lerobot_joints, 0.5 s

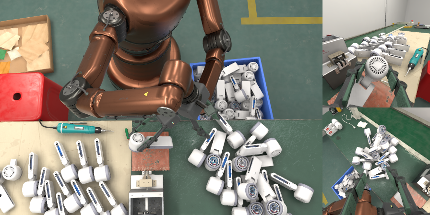R joints 119 84 -60 85 -81 94 18, 697 -295 327, 50 13 -86, 26 -97 0, 60. L joints 86 -7 -39 62 -100 49 -55, 527 -476 109, -10 -93 -34, -94 20 -29, 59. Torso joints 136. Camera 759 -573 1293, -21 21 -96, 71 70 -1
{"right_j1.pos": 118.8, "right_j2.pos": 83.7, "right_j3.pos": -60.2, "right_j4.pos": 84.7, "right_j5.pos": -81.3, "right_j6.pos": 93.5, "right_j7.pos": 17.6, "right_grip.pos": 43, "left_j1.pos": 85.7, "left_j2.pos": -7.1, "left_j3.pos": -39.0, "left_j4.pos": 62.2, "left_j5.pos": -100.1, "left_j6.pos": 48.9, "left_j7.pos": -54.8, "left_grip.pos": 43, "t1.pos": 136.1}

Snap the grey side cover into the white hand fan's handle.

{"right_j1.pos": 118.8, "right_j2.pos": 83.8, "right_j3.pos": -60.2, "right_j4.pos": 84.7, "right_j5.pos": -81.2, "right_j6.pos": 93.5, "right_j7.pos": 17.5, "right_grip.pos": 43, "left_j1.pos": 101.4, "left_j2.pos": -17.4, "left_j3.pos": -38.4, "left_j4.pos": 37.1, "left_j5.pos": -100.1, "left_j6.pos": 54.0, "left_j7.pos": -40.1, "left_grip.pos": 36, "t1.pos": 136.2}
